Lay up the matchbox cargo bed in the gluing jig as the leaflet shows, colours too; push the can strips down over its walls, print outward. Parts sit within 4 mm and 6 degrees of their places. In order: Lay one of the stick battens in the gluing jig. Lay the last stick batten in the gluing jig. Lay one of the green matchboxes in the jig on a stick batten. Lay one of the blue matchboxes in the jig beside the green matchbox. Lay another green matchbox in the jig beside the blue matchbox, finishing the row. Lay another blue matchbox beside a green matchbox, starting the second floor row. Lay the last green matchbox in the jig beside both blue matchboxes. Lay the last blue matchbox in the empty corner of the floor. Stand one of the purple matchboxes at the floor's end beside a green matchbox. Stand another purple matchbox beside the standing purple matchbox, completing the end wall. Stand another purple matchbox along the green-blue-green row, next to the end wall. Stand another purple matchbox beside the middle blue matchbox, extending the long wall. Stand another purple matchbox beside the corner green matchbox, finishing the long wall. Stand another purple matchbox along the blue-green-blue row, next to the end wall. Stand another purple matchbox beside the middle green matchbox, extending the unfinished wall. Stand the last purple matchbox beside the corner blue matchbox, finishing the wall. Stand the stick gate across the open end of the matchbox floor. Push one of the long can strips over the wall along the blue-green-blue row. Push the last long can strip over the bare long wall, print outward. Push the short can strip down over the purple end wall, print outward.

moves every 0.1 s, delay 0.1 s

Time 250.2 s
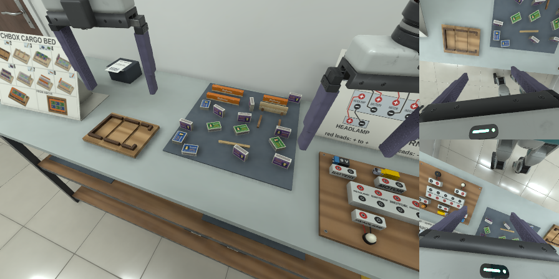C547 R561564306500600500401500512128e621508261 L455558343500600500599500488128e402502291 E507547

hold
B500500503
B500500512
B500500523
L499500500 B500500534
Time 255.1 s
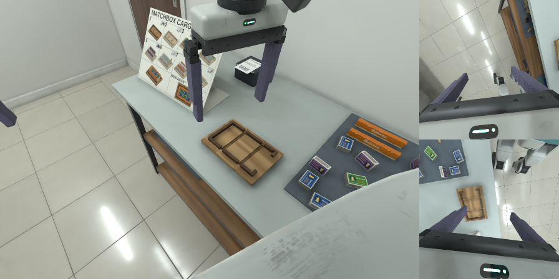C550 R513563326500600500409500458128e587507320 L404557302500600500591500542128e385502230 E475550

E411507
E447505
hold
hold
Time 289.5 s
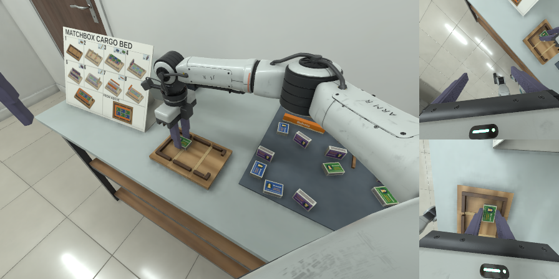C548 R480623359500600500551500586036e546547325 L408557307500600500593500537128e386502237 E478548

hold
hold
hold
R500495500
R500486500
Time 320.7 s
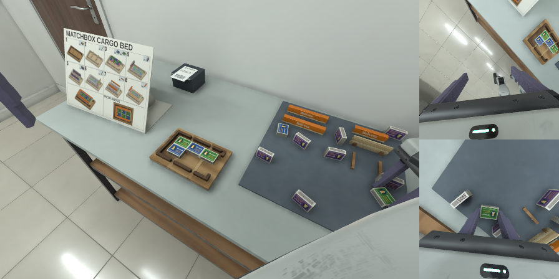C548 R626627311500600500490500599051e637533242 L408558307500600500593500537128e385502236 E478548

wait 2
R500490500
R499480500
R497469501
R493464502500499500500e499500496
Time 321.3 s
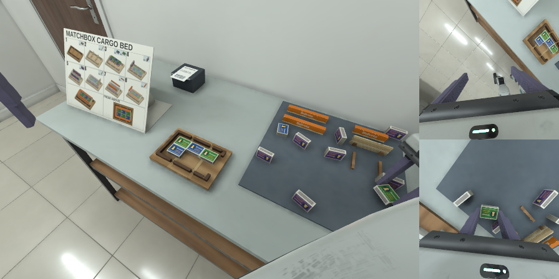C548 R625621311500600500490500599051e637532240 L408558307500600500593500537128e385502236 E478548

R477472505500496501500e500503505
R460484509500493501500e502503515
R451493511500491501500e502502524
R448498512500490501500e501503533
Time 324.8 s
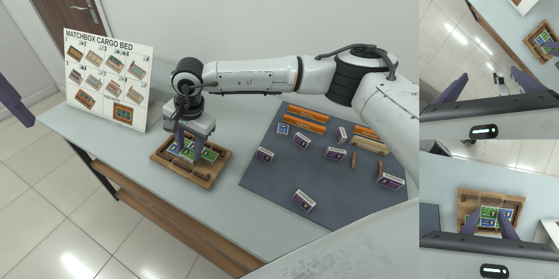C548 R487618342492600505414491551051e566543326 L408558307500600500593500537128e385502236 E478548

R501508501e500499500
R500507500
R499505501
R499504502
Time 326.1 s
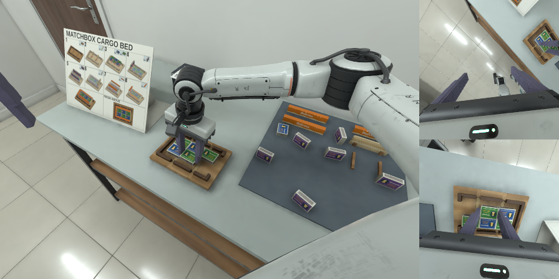C548 R487623344492600504414491551051e565545326 L408558307500600500593500537128e385502236 E478548

hold
R500499500
R500491500
R502482501
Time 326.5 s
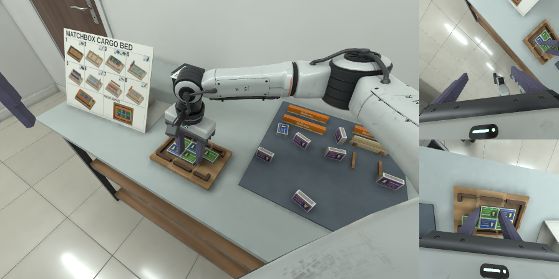C548 R487623344492600504414491551056e565545326 L408558307500600500593500537128e385502236 E478548

R513477505
R525478510500499499500
R537486515499497499500
R545495519499497498493
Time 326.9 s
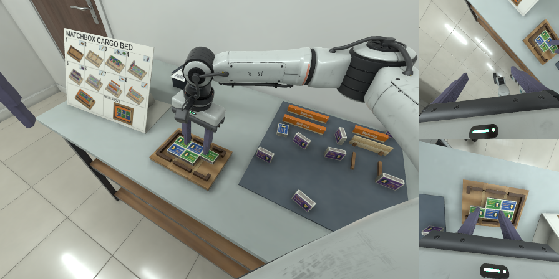C548 R494614347492600505414491550056e571541326 L408558307500600500593500537128e385502236 E478548

R548500520499497498500
R548500520499496498500
R548500520499496498500
R548500520500497498500
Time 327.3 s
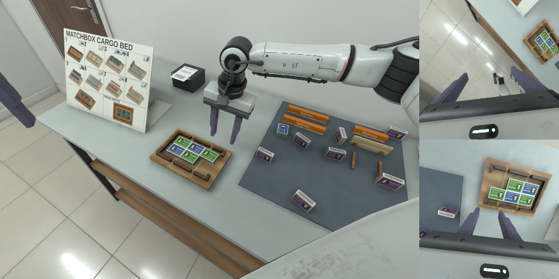C548 R516613356495600503411494545053e585540322 L408558307500600500593500537128e385502236 E478548

R548501520500497498500
R548501520499497498500
R548500519499497498500
R548500519500497499500
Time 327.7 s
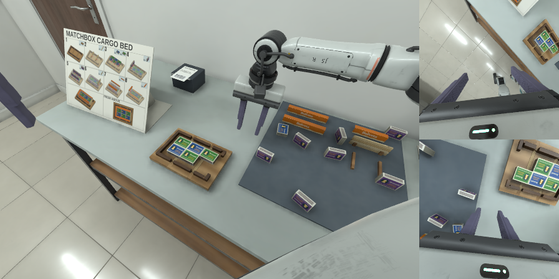C548 R537613365497600501409497541049e597539317 L408558307500600500593500537128e385502236 E478548

R548500520500497499500
R548500520499497498500e511496493
R547502519499497498500e507496496
R544504519500497498500
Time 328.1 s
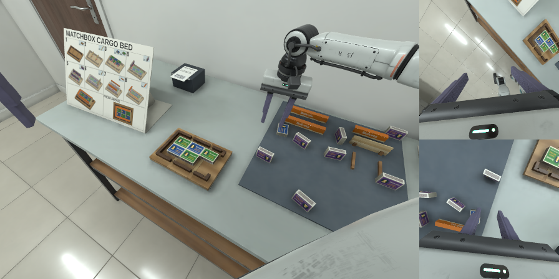C548 R559613373498600500407498536049e604538313 L408558307500600500593500537128e385502236 E478548

R533515514
R520525508500499499500
R509525504
R502519501
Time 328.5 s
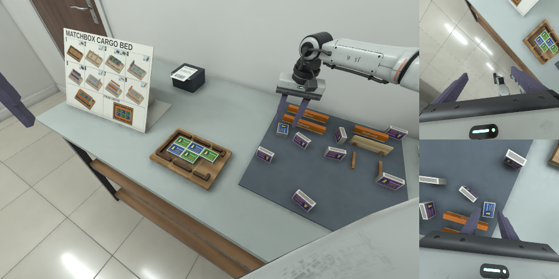C548 R572621379500600499406500534049e605540312 L408558307500600500593500537128e385502236 E478548

R500510500
hold
hold
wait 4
R499505499
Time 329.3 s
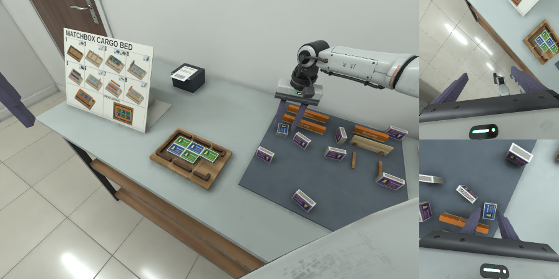C548 R572624379500600500406500534049e604542313 L408558307500600500593500537128e385502236 E478548

R498509499500500500485
R499507499
hold
hold
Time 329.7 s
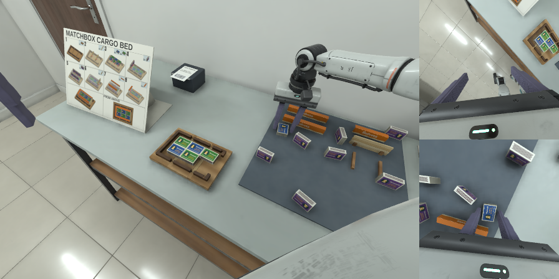C548 R571627378500600500406500534049e604543313 L408558307500600500593500537128e385502236 E478548

hold
hold
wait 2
R500491500
R499481500
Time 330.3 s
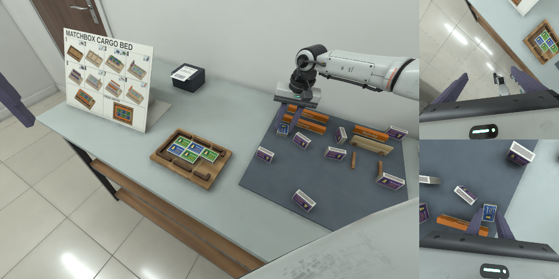C548 R571627378500600500406500534036e604543313 L408558307500600500593500537128e385502236 E478548

R498471500
R496466497500502500500
R484471490501510500500
R470481482501519499500
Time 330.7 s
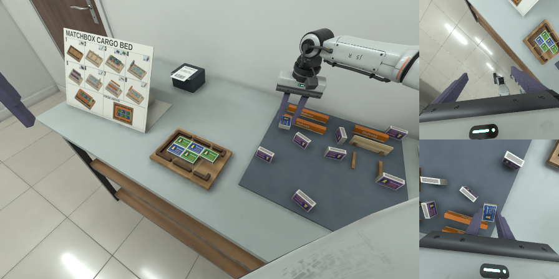C548 R570615378500600500406500535036e606539312 L408558307500600500593500537128e385502236 E478548

R461490478501526499500
R457497476502530500500
R456500475502531500500e492496506
R456501474502532500500e486498509
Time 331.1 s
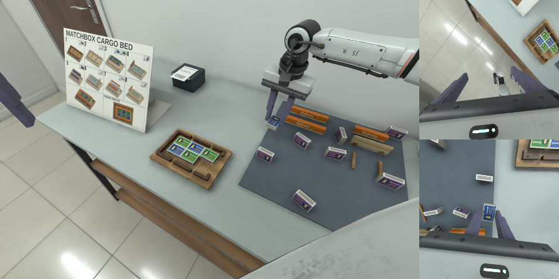C548 R555610369501600503425499566036e605537312 L408558307500600500593500537128e385502236 E478548

R456500474502532500500e484501510
R456501474502532501500e481502511
R457501475503532501500e478501512
R457500475503531501500e474500513
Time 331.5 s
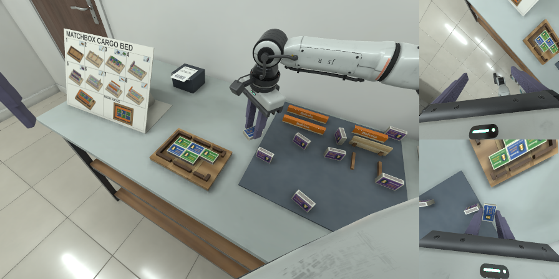C548 R535611357504600506464496593036e598538317 L408558307500600500593500537128e385503236 E478548

R456500475503531502500
R456499475503532502500
R457500474503532502500
R458501475504531502500
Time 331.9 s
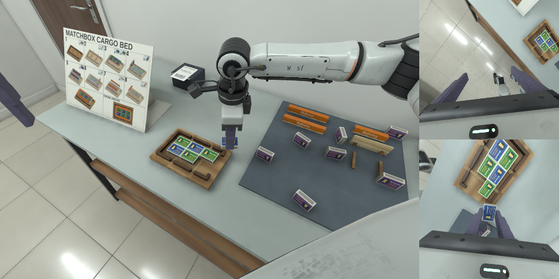C548 R515610346505599509511491599036e585537323 L408557307500600500593500537128e385502236 E478548

R463508479503526502500
R471515483502519502500
R483518490501510502500
R493517497501503501500
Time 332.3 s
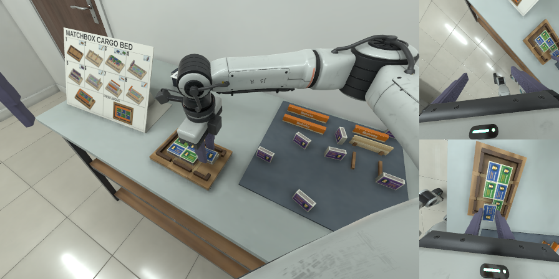C548 R499613337507599511548487587036e569540326 L408557307500600500593500537128e385502236 E478548

R499510500
R500503500
hold
hold
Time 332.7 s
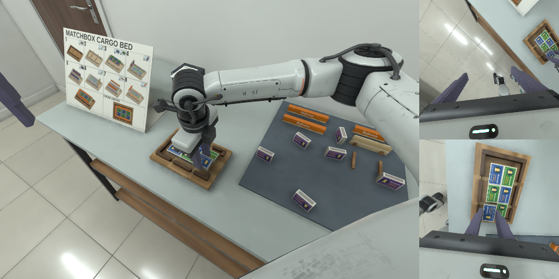C548 R497618336507599512551487585036e568543326 L408557307500600500593500537128e385502236 E478548

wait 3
R500502500
R500505500
R500507500
R500507500
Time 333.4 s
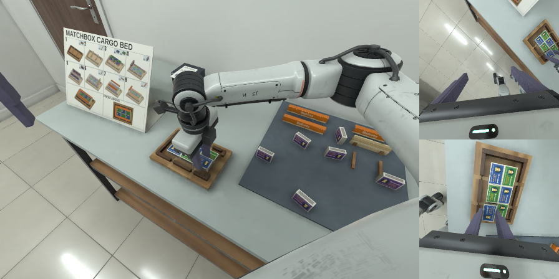C548 R497619336506599512551487585036e568543326 L408557307500600500593500537128e385502236 E478548

R499506501
R499504502
R500503503
R500502503
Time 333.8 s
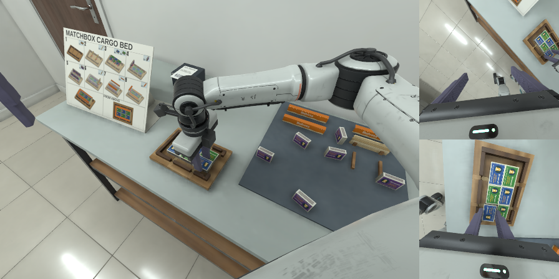C548 R497621337507599512551487585036e567545326 L408557307500600500593500537128e385502236 E478548

R500503502
R499504501
hold
R500501500
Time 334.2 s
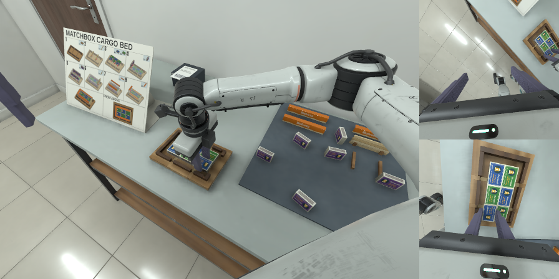C548 R497623337506599512551487585036e567545326 L408557307500600500593500537128e385502236 E478548

hold
hold
R500501500500501500505
hold
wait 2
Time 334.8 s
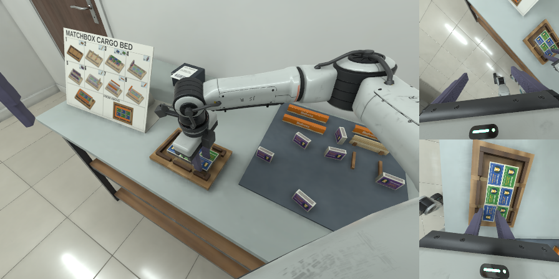C548 R497623337507599512551487585036e567545326 L408557307500600500593500537128e385502236 E478548

hold
hold
R500495500
R501486500
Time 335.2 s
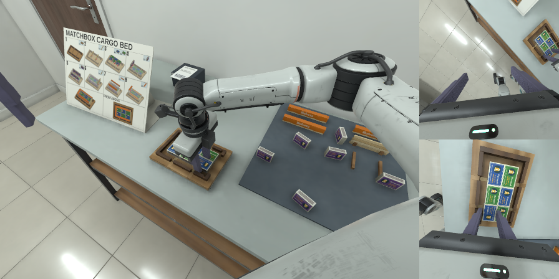C548 R497623337507599511551487585041e567545326 L408557307500600500593500537128e385502236 E478548

R508479502499500500500
R520476504498501501500
R534481506498502501500
R544492508498502502500
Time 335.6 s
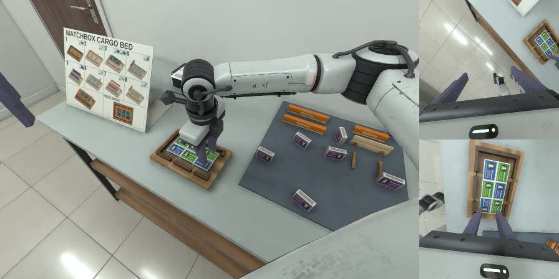C548 R503614339506599510552488585041e572542326 L408558307500600500593500537128e385502236 E478548

R549499509497503502486
R550501510496503502500e545494483
R550500510496503502500e543495480
R550500510496503502500e540497478
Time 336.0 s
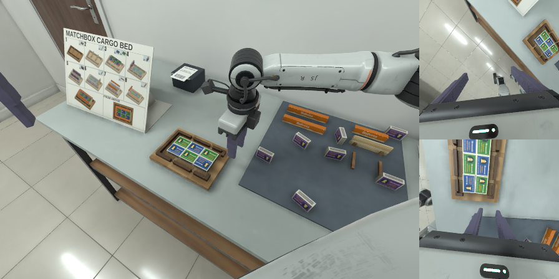C548 R525613343502600505556494583028e593540319 L408558307500600500593500537128e385503236 E478548

R549503509497503501500
R545506509497503501500
R533511506
R517515504499501500500
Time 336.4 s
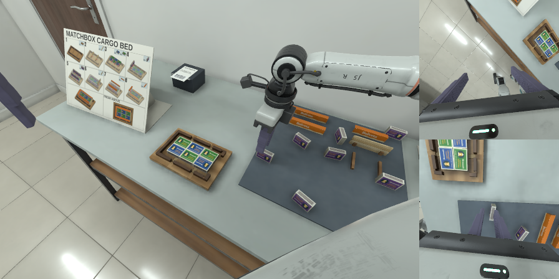C548 R545615346500600500560500580027e609539309 L408558307500600500593500537128e385502236 E478548

R506513502
hold
R500501500
hold
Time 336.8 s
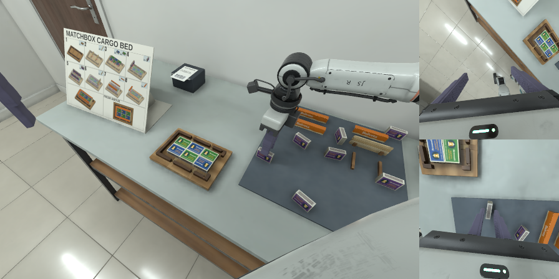C548 R548619347500600500560500580027e611541307 L408558307500600500593500537128e385502236 E478548

hold
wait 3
R499506500
R499511500
R500513500
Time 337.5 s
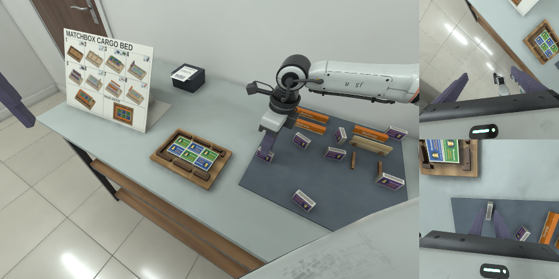C548 R548621347500600500560500580027e611541308 L408558307500600500593500537128e385502236 E478548

R500511500
R499507499
hold
R500500500
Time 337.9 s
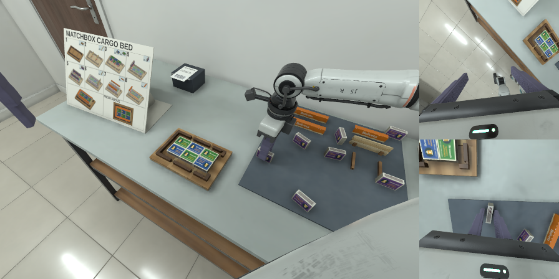C548 R548625347500600500560500580027e610542308 L408558307500600500593500537128e385502236 E478548

R501499500500499500485
hold
R500500500
hold
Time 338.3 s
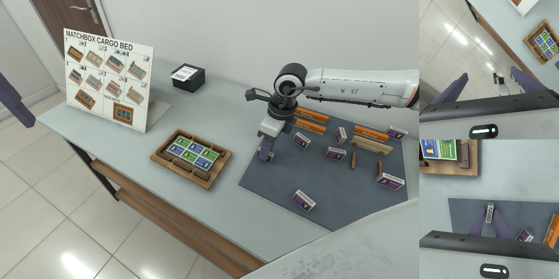C548 R548625347500600500559500581027e610542308 L408558307500600500593500537128e385502236 E478548

hold
R500500500
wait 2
R500492500
R500482500
